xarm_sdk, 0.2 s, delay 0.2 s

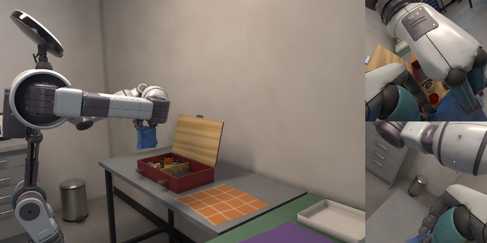R 582 323 1104, 0 0 -100, -18 98 0, 0, tips 21 45 152, 29 65 154, 6 66 154. L 676 341 1105, 0 0 -100, -16 99 0, 0, tips 22 -48 152, 29 -68 154, 6 -65 153. Base. Camera -75 -1516 1493, 46 87 -18, 88 -47 -3
right.set_servo_cartesian([581.9, 323.5, 1104.5, -179.9, 0.0, -169.8])
right.set_gripper_position(0)
right.move_thumb(20.6, 45.0, 152.4)
right.move_index(29.3, 64.9, 153.8)
right.move_middle(6.0, 66.0, 153.9)
left.set_servo_cartesian([675.7, 341.3, 1104.9, 179.8, 0.3, -170.9])
left.set_gripper_position(0)
left.move_thumb(21.7, -48.2, 152.1)
left.move_index(29.0, -67.8, 153.8)
left.move_middle(6.3, -65.2, 153.0)
base.move(0.0, 0.0, 0.0)

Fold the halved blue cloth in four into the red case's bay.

right.set_servo_cartesian([584.7, 311.3, 1106.5, -179.9, -0.1, -169.8])
right.move_thumb(23.6, 64.4, 145.4)
right.move_index(28.8, 53.7, 149.3)
right.move_middle(5.9, 61.0, 150.7)
left.set_servo_cartesian([679.3, 329.8, 1106.8, 179.8, 0.3, -170.9])
left.move_thumb(23.5, -66.3, 145.1)
left.move_index(28.8, -54.9, 148.8)
left.move_middle(6.5, -61.3, 151.0)
base.move(0.2, 0.1, 0.0)
